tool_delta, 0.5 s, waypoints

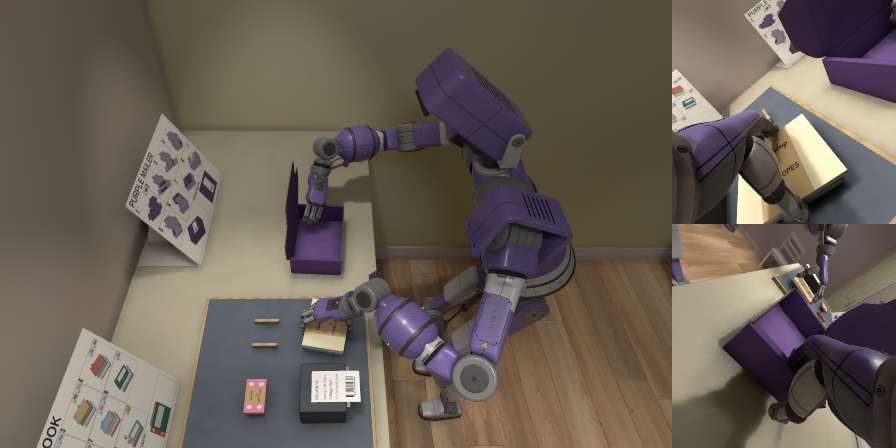R -62 1177 1116, -28 96 0, -1 0 -100, 44, tips 15 17 124, 21 77 126, 4 77 125, -12 77 122. L -7 1166 695, -2 100 1, 98 2 -19, 96, tips 16 11 122, 21 -110 121, 4 -108 123, -13 -108 121. Base. Camera 2048, 1 74 67, 100 -1 0

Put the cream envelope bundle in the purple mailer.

R490504437497502505501t500500500i500500500m500500500r500499500 L517494447500500500495t498481503i500514504m500507502r500506502
